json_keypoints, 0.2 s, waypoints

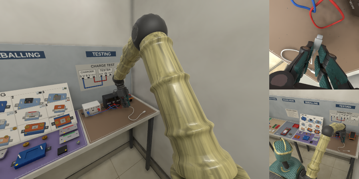R 760 -408 61, -23 -16 -96, 56 -83 1, 15. Base. Camera 127 -53 475, 77 -53 -36, -57 -82 0
{"arm": {"points": [787.5, -388.6, 176.1, 750.1, -393.7, 60.8, 769.8, -422.5, 61.0]}, "base": [0.0, 0.0, 0.000]}

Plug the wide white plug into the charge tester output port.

{"arm": {"points": [778.9, -408.3, 175.2, 740.8, -434.0, 63.9, 755.2, -447.8, 63.9]}, "base": [0.3, 0.0, 0.001]}
